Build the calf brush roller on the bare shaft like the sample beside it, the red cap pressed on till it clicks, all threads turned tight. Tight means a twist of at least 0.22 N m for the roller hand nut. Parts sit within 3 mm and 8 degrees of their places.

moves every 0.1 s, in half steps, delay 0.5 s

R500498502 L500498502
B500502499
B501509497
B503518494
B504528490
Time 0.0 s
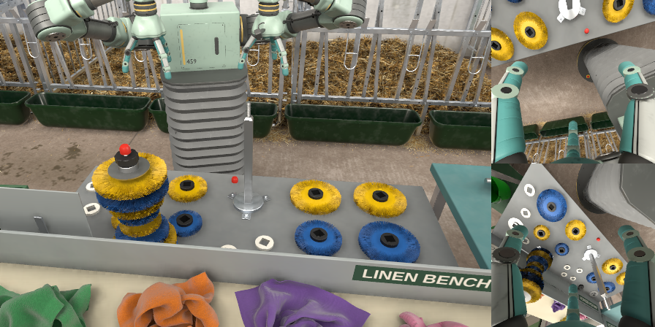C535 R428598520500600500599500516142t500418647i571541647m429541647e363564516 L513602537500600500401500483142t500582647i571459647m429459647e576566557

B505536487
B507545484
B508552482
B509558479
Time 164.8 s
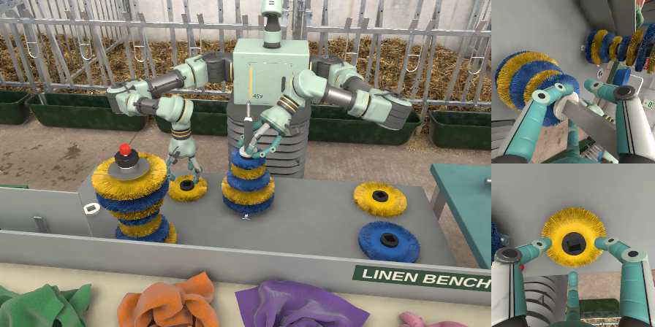C535 R446685505500600500424500565074t500455647i539523647m461523647e391635548 L502648481441570461471436429055t500528646i508496647m441465648e604625503

hold
R502508502t500505500i496497500m504497500 L516492511t500515500i527484500m525514499
R500520502 L533486522t500517500i531482500m524514500
R499534504t500505500i496497500m504497500 L558468539i528484499
R497542504t500505500i495497500m505498500 L581458547502500498500i515491499m511505499
R499542504t500505500i495498500m505498500 L604466533505502493500
R501534504t500505500i495498500m505498500 L618488509509504485500m502501500
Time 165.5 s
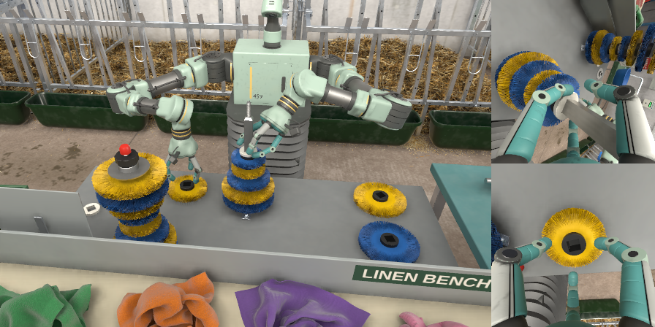C535 R446685505500600500424500565074t500455647i539523647m461523647e391635548 L502647481441570461471436429057t500529646i508496647m438464647e604625503

R502522502t500505500i495497500m505497500 L624518476512504480500
Rt500505500i495497500m504497500 L623540451514504476500m499499500
Rt500505500i495497500m504497500 L619554436515504474500
Rt500505500i495497500m504497500 L616560431517506473500
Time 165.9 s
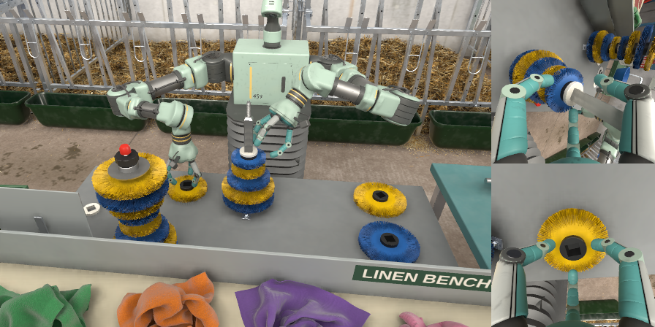C535 R446691505500600500424500565062t500461647i534519647m466519647e391638549 L510643487441571461471436428073t500545646i538479647m461478647e610623506

Rt500500499i495497500m505497500 L614562429515506472500
Rt500506498i493496498m507496498 L614562429515506470500
Rt500517494i480488491m520488491 L616562429515504470500
Rt500527488i468481481m531482481 L616562431515504470500
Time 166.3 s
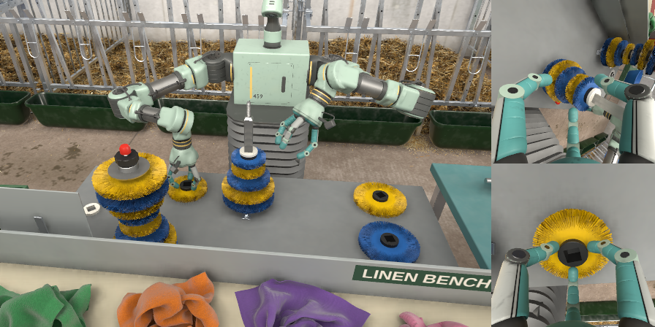C535 R446694506500600500424500565049t500467647i528517647m472516647e391640550 L529646483448578467464444425074t500545646i539478647m462478647e624622513

Rt500530486i465480477m534480478 L616562431515504472500
R500496502i466479478 L614562431515504472500
R500482502t500528487 L614562431515506472500
R500462502 L614562429514506470500
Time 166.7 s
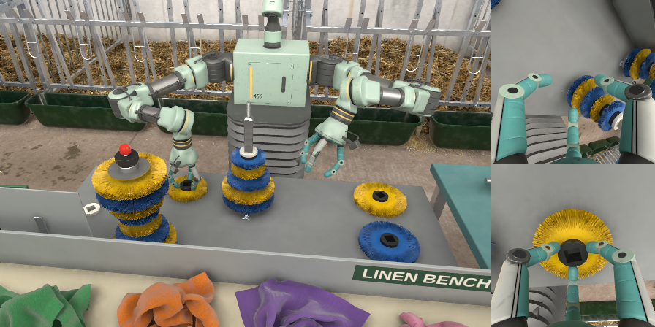C535 R446694506500600500424500565045t500469646i526515647m474515647e391640549 L548656472459588475454457422074t500545646i539478647m461477647e631623518

R504428501 L614562429514506470500
R506400501 L614560431514504470500
R514374499500502500500 L609558434513504472500
R519360495500504500500e518430467 L605554437513504474500
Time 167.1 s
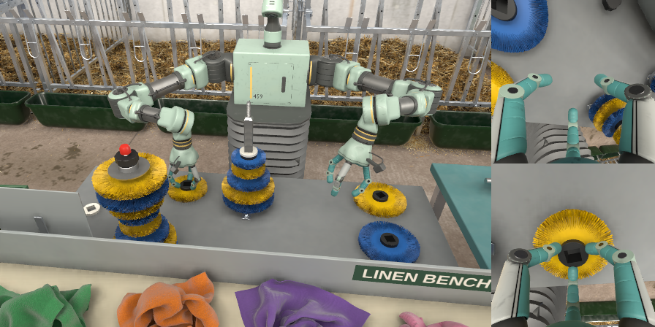C535 R446695506500600500424500565042t500471646i525516646m475514646e391640549 L566667461472595484447471420074t500545646i539478647m461477647e632622519

R523352494 L586546448510504477500
R527350495502506500500 L566534461507504483500
R527350495 L538520478
R529348495500506500500
